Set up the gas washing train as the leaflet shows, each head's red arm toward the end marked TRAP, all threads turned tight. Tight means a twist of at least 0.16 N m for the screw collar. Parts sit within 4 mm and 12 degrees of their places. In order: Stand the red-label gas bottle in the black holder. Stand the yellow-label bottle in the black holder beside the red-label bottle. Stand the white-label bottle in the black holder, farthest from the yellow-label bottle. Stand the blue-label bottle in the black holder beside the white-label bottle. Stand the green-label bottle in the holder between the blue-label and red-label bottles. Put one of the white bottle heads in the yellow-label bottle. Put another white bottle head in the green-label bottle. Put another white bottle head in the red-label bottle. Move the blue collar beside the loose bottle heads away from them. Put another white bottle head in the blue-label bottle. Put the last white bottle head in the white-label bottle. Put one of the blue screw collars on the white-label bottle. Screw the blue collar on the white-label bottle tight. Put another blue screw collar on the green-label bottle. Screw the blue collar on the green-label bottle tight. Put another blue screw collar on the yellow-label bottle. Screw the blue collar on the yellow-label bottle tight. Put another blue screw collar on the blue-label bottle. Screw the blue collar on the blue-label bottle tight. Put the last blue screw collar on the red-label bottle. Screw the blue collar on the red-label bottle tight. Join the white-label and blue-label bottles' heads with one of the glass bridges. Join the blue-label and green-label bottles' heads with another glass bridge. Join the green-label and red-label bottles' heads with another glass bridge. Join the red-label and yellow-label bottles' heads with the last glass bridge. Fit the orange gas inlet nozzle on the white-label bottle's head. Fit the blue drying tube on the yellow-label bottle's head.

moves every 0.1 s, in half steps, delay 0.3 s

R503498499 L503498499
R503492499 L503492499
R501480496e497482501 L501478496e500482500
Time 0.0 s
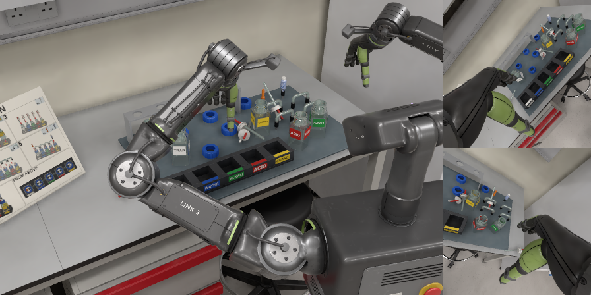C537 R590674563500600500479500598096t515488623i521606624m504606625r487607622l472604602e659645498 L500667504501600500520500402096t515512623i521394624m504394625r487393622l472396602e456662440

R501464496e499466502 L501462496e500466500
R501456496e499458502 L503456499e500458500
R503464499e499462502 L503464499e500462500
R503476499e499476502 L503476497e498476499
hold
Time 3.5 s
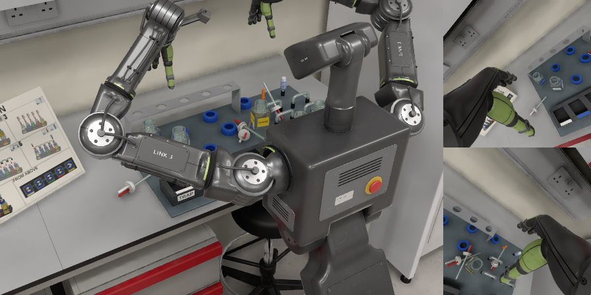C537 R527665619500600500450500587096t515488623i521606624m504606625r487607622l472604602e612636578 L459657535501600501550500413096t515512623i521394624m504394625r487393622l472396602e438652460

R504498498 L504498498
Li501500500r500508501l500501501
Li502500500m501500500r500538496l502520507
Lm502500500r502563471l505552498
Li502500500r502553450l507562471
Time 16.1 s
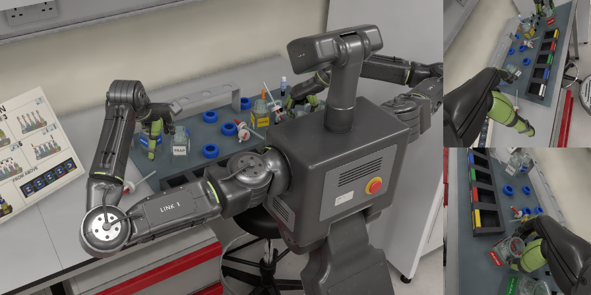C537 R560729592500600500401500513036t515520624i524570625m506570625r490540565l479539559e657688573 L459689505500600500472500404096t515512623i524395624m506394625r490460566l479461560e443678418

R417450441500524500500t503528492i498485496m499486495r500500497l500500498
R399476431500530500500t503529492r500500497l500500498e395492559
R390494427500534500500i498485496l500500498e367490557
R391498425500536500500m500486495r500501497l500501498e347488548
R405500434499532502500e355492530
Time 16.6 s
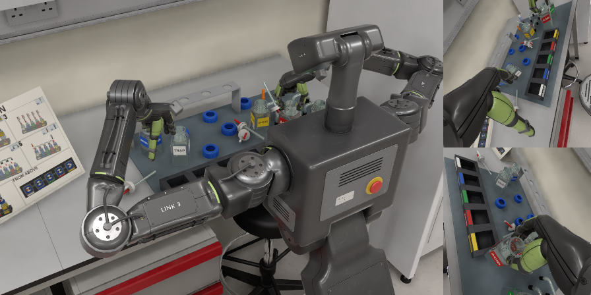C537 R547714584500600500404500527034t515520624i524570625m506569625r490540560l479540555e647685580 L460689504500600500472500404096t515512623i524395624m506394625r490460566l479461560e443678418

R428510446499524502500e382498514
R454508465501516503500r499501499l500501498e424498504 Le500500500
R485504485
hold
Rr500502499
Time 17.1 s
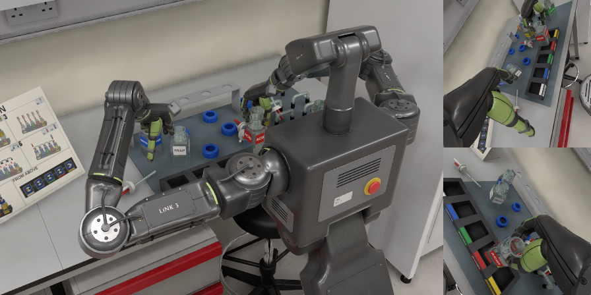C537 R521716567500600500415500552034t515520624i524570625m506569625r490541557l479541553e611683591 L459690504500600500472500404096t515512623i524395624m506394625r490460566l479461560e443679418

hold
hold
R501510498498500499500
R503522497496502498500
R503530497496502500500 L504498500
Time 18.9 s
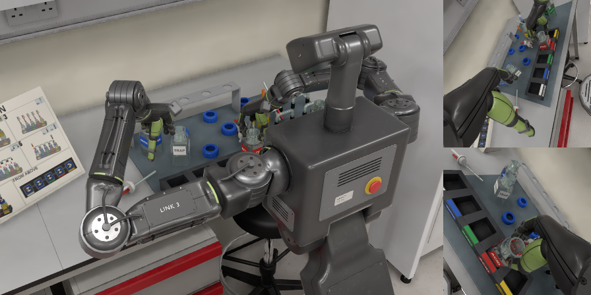C537 R520727566500600498416501554037t515518625i524570626m506569626r490543556l478541551e609690591 L459689504500600500472500404096t515512623i524395624m506394625r490460566l479461560e443678418

Rt500491500i500512500m500513500r500498506l501498505
Rt500496500m501506500r500499504
hold
Rt500501500i499500500r500500502l500500502
R503482499r500500502
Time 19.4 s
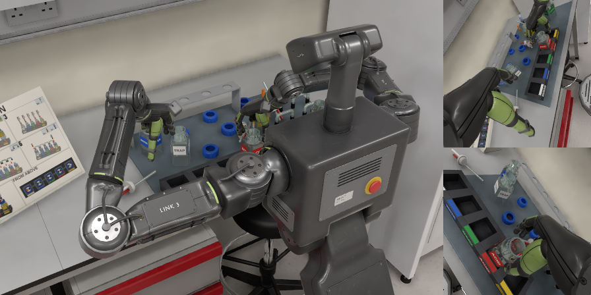C537 R520728566500600498416501554066t515506625i524586626m506587626r490540561l479539555e609690591 L459689504500600500472500404096t515512623i524395624m506394625r490460566l479461560e443678418

R503452499r500500502l500500502
R507446523r500500502
R517464566501498498500r500500502l501500502
R524486600501496498500r500500502e558492497
R526498614502496501500e562496494
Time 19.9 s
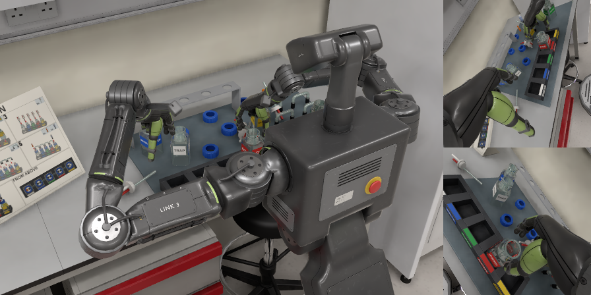C537 R520721566500600498416501554065t515507625i523587626m507587626r490541564l478539558e608688591 L459689504500600500472500404096t515512623i524395624m506394625r490460566l479461560e443678418

R526504614
R525504612502498501500
R523504602502496501500
R518504587
R515502559
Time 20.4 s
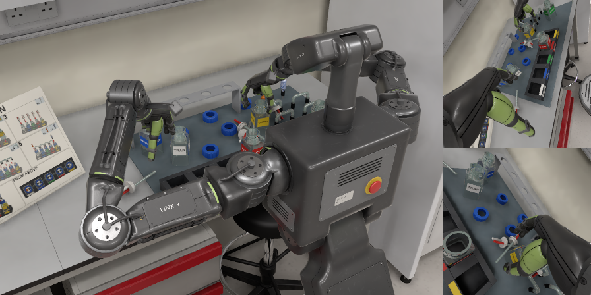C537 R526719594501600498415501552065t515507625i523587626m507587626r490541566l479539559e621685590 L460689505500600500472500404096t515512623i524395624m506394625r490460566l479461560e443678418

R508500526502500501500
hold
hold
hold
R502516496502500501500t500504500i500496500m500495500
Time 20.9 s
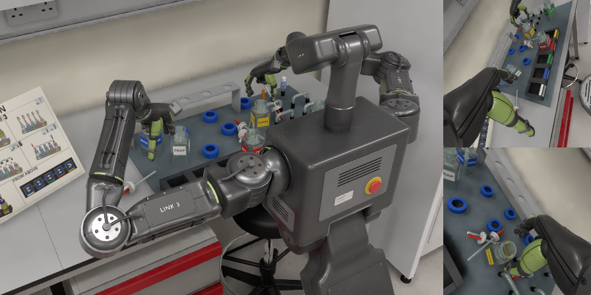C537 R529721611500600499414501550065t515507625i523587626m507587626r490541566l479539559e625686589 L459689504500600500472500404096t515512623i524395624m506394625r490460566l479461560e443679418

R501534498
R503540499t500504500i500496500m500495500
R503536499t500504500i500496500m500495500
R503522499t500504500i500496500m500494500
Rt500504500i500495500m500494500
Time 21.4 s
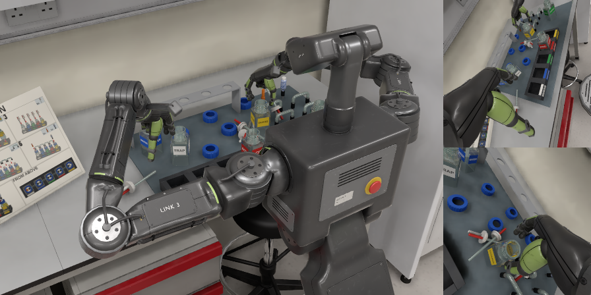C537 R528726611500600500414500550058t515510625i523583626m507583626r490541566l479539559e625688589 L459689504500600500472500404096t515512623i524395624m506394625r490460566l479461560e443679418

R503498499t500504500i500495500m500494500
Rt500504500i500495500m500494500
Rt500504500i500494500m500494500
Rt500504500i500494500m500494500
Rt500505500i500494500m500500499
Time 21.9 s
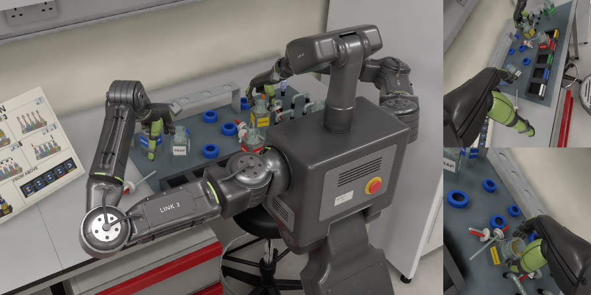C537 R529730610500600500414500550045t515516625i523576626m507574626r490541566l479539559e626691588 L459689504500600500472500404096t515512623i524395624m506394625r490460566l479461560e443679418

Rt500500499i500494500
Rt500502499i500498499m500497499
Rt501512498i500494498m499491498r500500499l500500499
Rt502522496i499491497m499488497r500500497l500500497
R503492499t502523496i499490498
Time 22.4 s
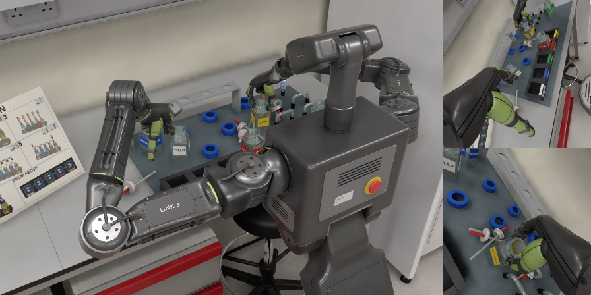C537 R528730611500600500414500550038t515518624i524570626m507572625r490541566l479539559e626691588 L459689504500600500472500404096t515512623i524395624m506394625r490460566l479461560e443679418

R503460497t502522495r500500497l501500497e501476503
R505424489502498501500m500489497r500500497l501501497
R515422452502490501500t502524494i498488497m500487496
R527442409500480500500t502527493i498486496m500486495r500500497l500500498
R535468382500476500500t502529492i498485496m500485494l500500498
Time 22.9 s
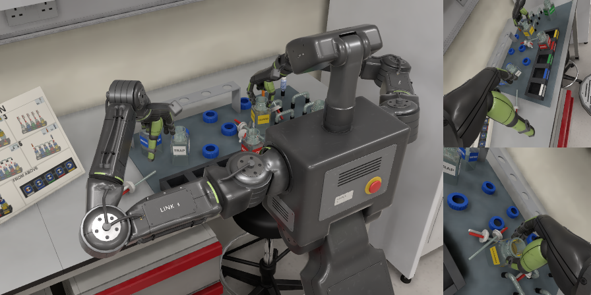C537 R529724610500600500414500550035t515520624i524569626m506570625r490540562l479539556e626689589 L459689505500600500472500404096t515512623i524395624m506394625r490460566l479461560e443678418

R538490375500474500500r500501497
R533506390498476499500i498486496l500501498
R526512417498482499500r500501498e518500493
R514508454e512496497
R506502485498498499500
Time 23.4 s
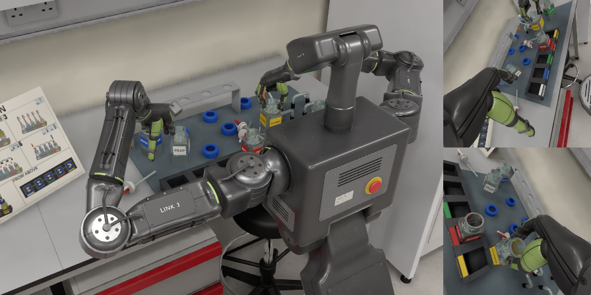C537 R536714584499600502406499533034t515520625i524568625m506569625r490541558l479540553e633684587 L459689504500600500472500404096t515512623i524395624m506394625r490460566l479461560e443678418

Rt502529491r499501499l500501499
R503498499
R502500496
R502510496498500499500
R501520498497500497500
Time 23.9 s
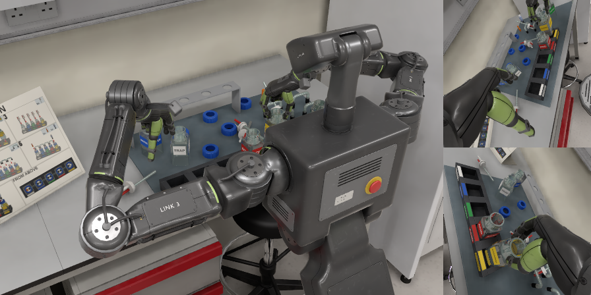C537 R538716576500600501404500527034t515520624i524568625m506569625r490542556l478541551e636684586 L459689505500600500472500404096t515512623i524395624m506394625r490460566l479461560e443678418

R502528501
R502532501
R503536499
R503534497
R503520497
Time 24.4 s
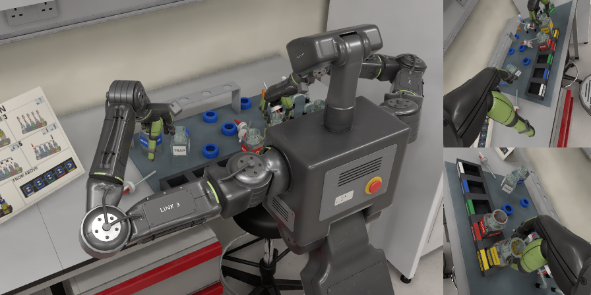C537 R538722576501600499404502527034t515520624i524568625m506569625r490542556l478541551e635686586 L459689504500600500472500404096t515512623i524395624m506394625r490460566l479461560e443678418

R503506499
hold
hold
Rt502522495i498490497m500488496r500501500 L476498485
R503494499t500508499i499496499m500496499 L448498468
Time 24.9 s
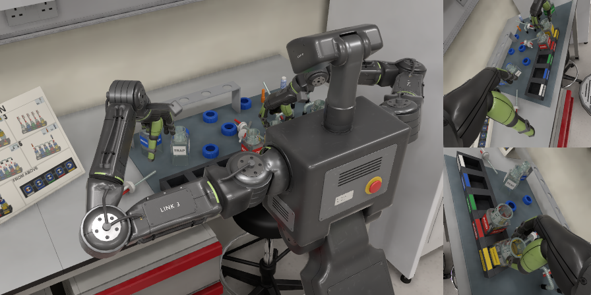C537 R538728576501600500404501527034t515520624i524568625m506569625r490542556l478541551e636689585 L459689504500600500472500404096t515512623i524395624m506394625r490460566l479461560e443678418

R501466498t500499500i500501500m500501500r500499500 L426498454
R490438498t500497500i500503500m500503500r500499500 L412498448
R448446494t500496500i500505500m500505500 L404498445e514510482
R404470495t500486499i500518499m500517499r500499504l501498502 L406498445e509508491
R380490495500500500500t500489500i500515500m500515500l500498505 L417500455e503504497
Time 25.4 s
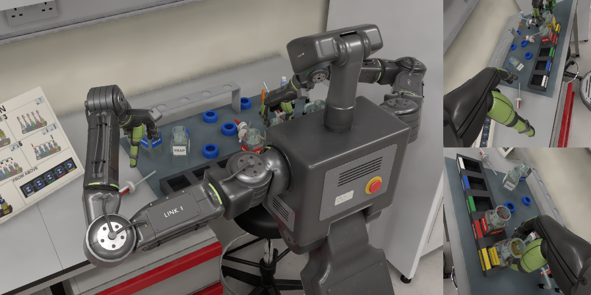C537 R538723576501600499404501527038t515518625i524570626m506571626r490542556l478541551e635688586 L447689497500600500472500404096t515512623i524395624m506394625r490460566l479461560e446680413

R375496495t500493500m500510500r500499507l500499504 L437500465499498502500e500502500
R378500494t500499500m500502500l500499506 L468498479
R381500493501498503500t500501500r500500504e384492490
R381496493r500500502 Le499498502
R380496495r500500502l501500502
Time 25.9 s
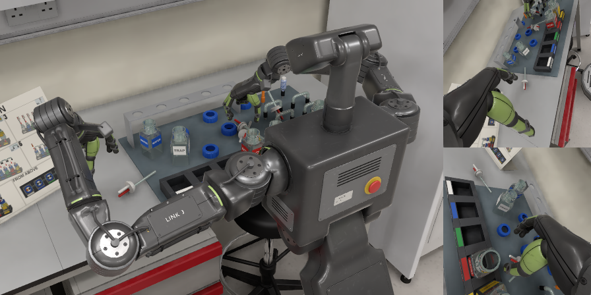C537 R509718574502600499404502527066t515506624i524586625m507587625r490540562l478540555e608685591 L425690485501600500473501404096t515512623i524395624m506394625r490460566l479461560e448681410

R376500493
R380498495
R406510495503500503500
R437518498e447492468
R471514500e471488483 L506496501
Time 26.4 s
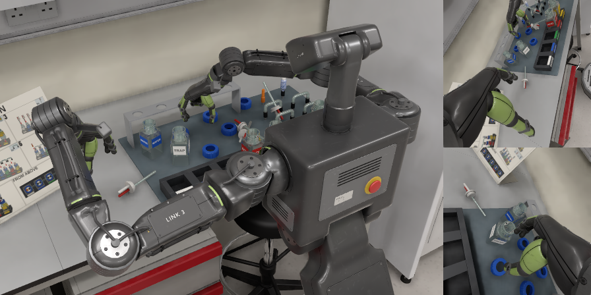C537 R476718572502600499404502526065t515507624i524586625m507587625r490540566l479539560e576683584 L425690485500600500473500404096t515512623i524395624m506394625r490460566l479461560e449682410

hold
hold
R504498502
hold
hold
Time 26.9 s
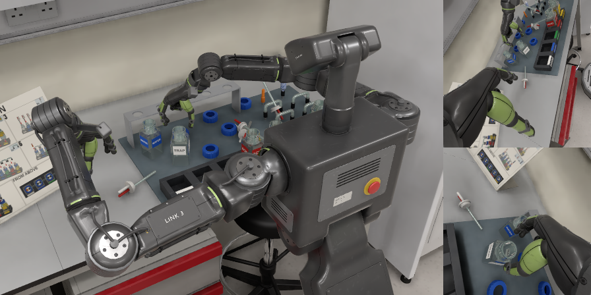C537 R463721572501600500403501526065t515507624i524586625m507587625r490540566l479539560e563681577 L425690485500600500473500404096t515512623i524395624m506394625r490460566l479461560e448682411

hold
R504498500
hold
hold
R503498499
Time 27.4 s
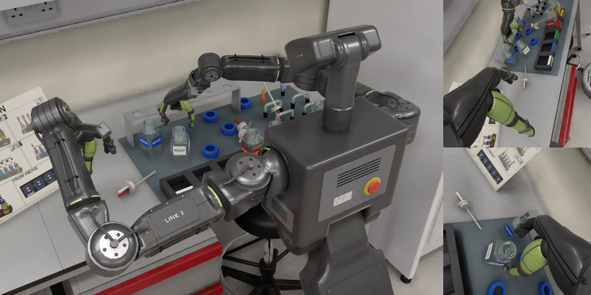C537 R463721572501600500403501526065t515507624i524586625m507587625r490540566l479539560e563681577 L425690485500600500473500404096t515512623i524395624m506394625r490460566l479461560e448682411

hold
R503508499t500505500i500495500m500495500
R502524496
R503538497t500505500i500495500m500495500
R503540499t500504500i500495500m500495500
R503530499t500504500i500495500m500495500
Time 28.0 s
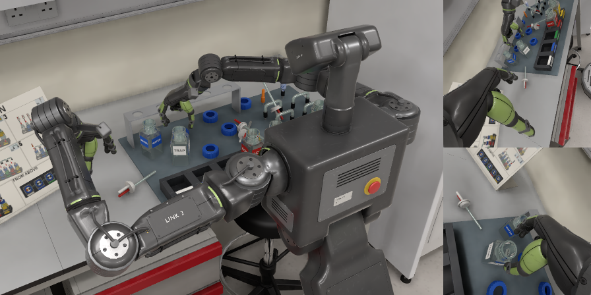C537 R463723572500600500403500526060t515509624i524584625m507584625r490540566l479539560e563682577 L425690485500600500473500404096t515512623i524395624m506394625r490460566l479461560e448682411

Rt500504500i500495500m500495500
Rt500504500i500495500m500495500
R504498500t500504500i500495500m500495500
Rt500504500i500495500m500495500
Rt500504500i500495500m500495500
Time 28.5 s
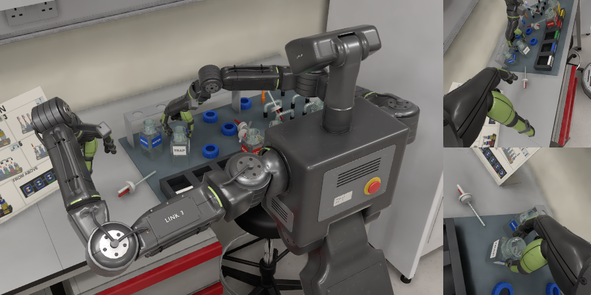C537 R463730572500600500404501526046t515515624i524576625m506576625r490540566l479539560e563687577 L425690485500600500473500404096t515512623i524395624m506394625r490460566l479461560e448682411

Rt500504500i500495500m500495500
Rt500505499i500497499m500498499
Rt501517496i499493498m500493497r500500497l500501498
Rt502527493i498488497m499489496l501500497
R503480499t502528492i498487496m499487495r500500497l501500497
R503452499t502528492i498485496m499486495r500500497l501500497
R503430484499494502500r500500497
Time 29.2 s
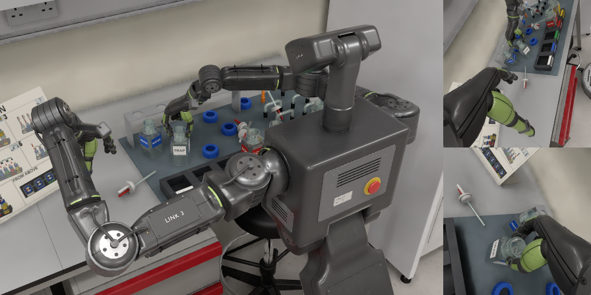C537 R463730572501600500404501526036t515520624i524570625m507571625r490540565l479539559e563687577 L425690485500600500473500404096t515512623i524395624m506394625r490460566l479461560e448682411

R505422454499484502500r500500497l500500498e493448497 Le500498500
R505438424500472500500r500500497l500500498e496432494
R506468402500460500500e493438490
R507492390500456500500r500501497l500501498e482468486
R506498387500454500500e478488481
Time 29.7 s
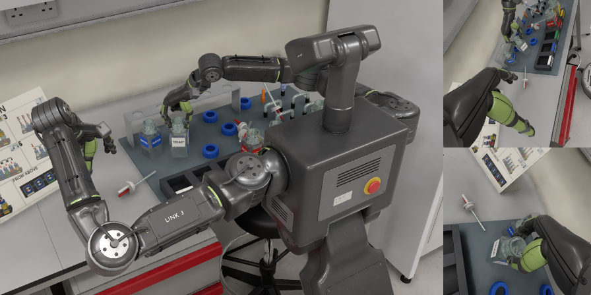C537 R463718567500600499402500521034t515521624i523570625m505570625r490540561l479539555e563680577 L425690485500600500473500404096t515512623i524395624m506394625r490460566l479461560e448682411

R507504400500460500500
R506510426500470500500r500501499l500501499
R505508454497480501500
R504504480
Rr499501499l500501499
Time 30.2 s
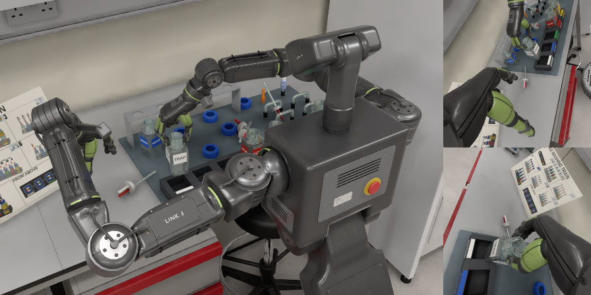C537 R464715540500600500402500482034t515521624i523570625m505570625r490541557l479540552e559671574 L425690485500600500473500404096t515512623i524395624m506394625r490460566l479461560e448682411

hold
hold
hold
hold
hold
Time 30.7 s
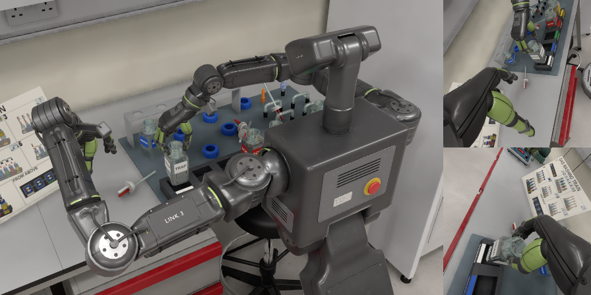C537 R465717534500600499404500473034t515521624i523570625m505570625r490542556l478542551e558673573 L425690485500600500473500404096t515512623i524395624m506394625r490460566l479461560e448682411

hold
R505508498500498500500
R508520497500496500500
R508528497
R504532500
R503536499
